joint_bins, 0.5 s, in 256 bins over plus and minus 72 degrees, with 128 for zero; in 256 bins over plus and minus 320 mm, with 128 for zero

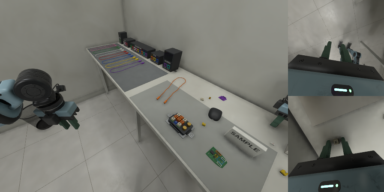R joints 102 64 -71 51 76 -94 138, 497 -661 11, -14 -7 -99, -46 89 0, 33. L joints 105 62 -70 120 87 -99 56, 440 298 80, -1 0 -100, 0 -100 0, 30. Torso joints 354. Base. Head 0 43. Camera 215 0 458, 73 0 -68, 0 -100 0

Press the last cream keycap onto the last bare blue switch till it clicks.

128 128 128 128 128 128 128 62 128 128 128 128 128 128 128 70 128 128 128 128 128 128
